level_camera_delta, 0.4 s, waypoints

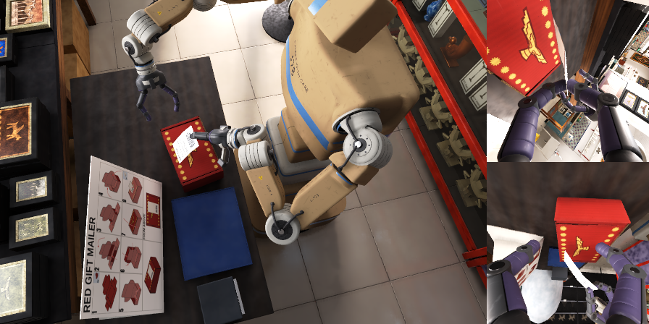R -230 1047 625, 21 85 -49, 92 0 40, 78, tips 0 -47 146, 0 48 147. L -112 1009 517, -80 53 29, -59 -76 -25, 0, tips 0 5 146, 0 -7 146. Base. Camera 1191, 4 92 39, 100 -4 0

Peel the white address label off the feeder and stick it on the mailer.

R500500500500500500501t500500500i500499500 L497500516498496499500t500488494i500517491 B500500500
